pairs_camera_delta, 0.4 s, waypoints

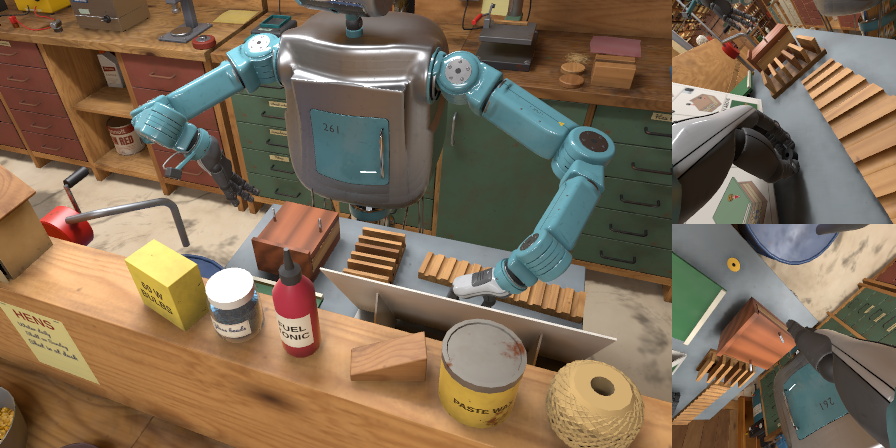R -155 -85 1080, 95 30 3, -12 26 96, 29, tips 55 104 74, 27 144 97, 4 153 102. L 264 181 1033, 6 76 64, 97 11 -23, 16, tips 15 -31 124, 24 -61 126, 6 -63 125. Base. Camera 835, -6 -76 -64

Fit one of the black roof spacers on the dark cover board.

R: grip=+1 index index_x=+0 index_y=-1 index_z=+1 middle middle_x=+0 middle_y=+1 middle_z=+1 | L: position x=-10 y=-44 z=-31 rotation rx=-0.1 ry=+0.4 rz=+0.3 grip=-16 thumb thumb_x=+1 thumb_y=-14 thumb_z=-5 index index_x=-1 index_y=+8 index_z=-2 middle middle_x=-1 middle_y=+7 middle_z=-2 | base forward=+0 left=+0 turn_left=+0.0
